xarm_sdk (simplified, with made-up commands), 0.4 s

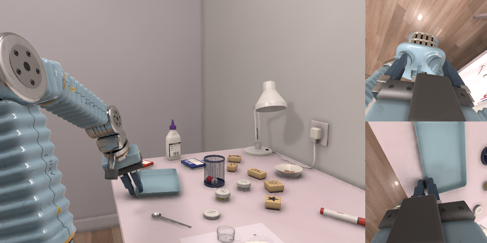R 339 -508 688, 10 -43 -90, -58 -76 30, 15. L 313 -13 920, 0 0 -100, 0 -100 0, 94. Camera -321 -80 1010, 72 -67 -18, -68 -73 -2
right.set_servo_cartesian([339.3, -507.9, 688.4, 161.8, -18.7, -31.4])
right.set_gripper_position(131)
left.set_servo_cartesian([312.6, -13.0, 919.8, -179.9, 0.1, 0.0])
left.set_gripper_position(850)

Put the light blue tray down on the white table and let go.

right.set_servo_cartesian([340.5, -506.4, 694.7, 161.8, -18.8, -31.4])
left.set_servo_cartesian([312.7, -13.0, 919.8, -180.0, 0.1, 0.0])
